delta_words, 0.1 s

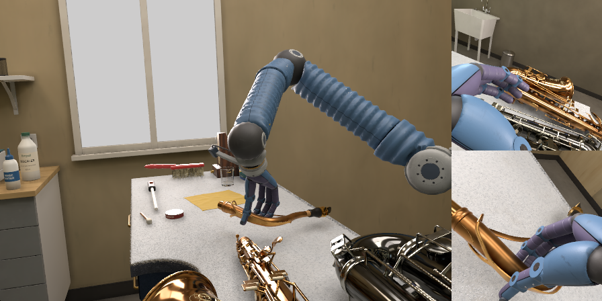R 46 335 969, -25 97 7, 68 12 72, 30, tips 15 20 146, 22 66 143, 6 65 143, -10 73 137. L 524 68 514, -69 49 54, 64 4 77, 116, tips 15 27 139, 23 -111 142, 6 -111 142, -11 -111 137. Camera 415, -1 16 99, 100 5 0

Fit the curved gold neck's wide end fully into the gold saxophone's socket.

R right 0 tipaway 0 close 15t500536496i498474489m500485493r500494498 L right 0 tipaway 0
